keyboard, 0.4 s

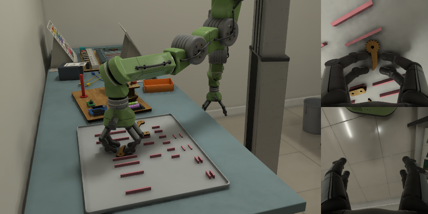R 307 795 1921, 0 100 0, -100 0 -6, 126, tips 18 -74 147, 18 74 147, -18 74 147, -18 -74 147. L -136 493 911, 0 100 0, -99 0 16, 23, tips 19 19 130, 18 -20 130, -18 -20 130, -18 19 130. Base. Camera 1314, -1 36 93, 100 3 0

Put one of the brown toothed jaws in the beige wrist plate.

L> x10 thumb 0 -4 0 index 0 5 0 middle 0 6 0 ring 0 -6 0
